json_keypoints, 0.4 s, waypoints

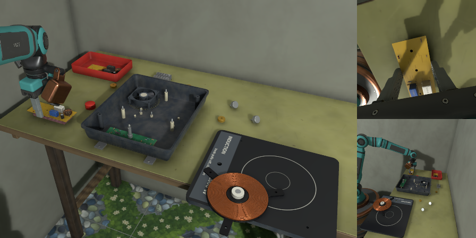R 508 547 23, -1 0 -100, 92 39 -1, 55. Base. Camera 175 -365 639, 57 56 -59, 71 -70 1
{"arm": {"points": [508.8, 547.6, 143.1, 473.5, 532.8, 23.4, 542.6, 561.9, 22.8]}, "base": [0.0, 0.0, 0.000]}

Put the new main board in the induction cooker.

{"arm": {"points": [539.1, 516.2, 199.7, 508.4, 503.3, 79.9, 568.6, 528.7, 79.5]}}
